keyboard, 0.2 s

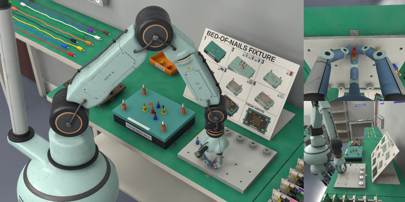R 153 1245 1142, 0 100 0, -31 0 95, 8, tips 0 -12 146, 11 6 146, -10 6 146. Base. Camera 2081, -3 64 77, 100 5 0

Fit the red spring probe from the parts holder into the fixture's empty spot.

> r8 x8 thumb 0 2 -1 index -2 -1 -2 middle 2 -1 -2
